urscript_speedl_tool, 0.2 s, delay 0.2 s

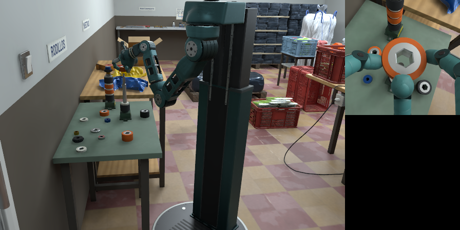R -258 349 1584, -30 71 63, 95 27 16, 50, tips 0 -36 144, 36 20 155, 19 -11 99. Base. Camera 636, 1 36 93, 100 -2 0

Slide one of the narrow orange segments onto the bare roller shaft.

speedl(in_tool([-0.080, 0.037, 0.087, -0.02, -0.03, -0.04]), a=5)
rq_move(195)
set_thumb([0.000, 0.000, 0.000])
set_index([0.000, 0.000, 0.000])
set_middle([0.000, 0.000, 0.000])
set_base([0.000, 0.000, 0.00])
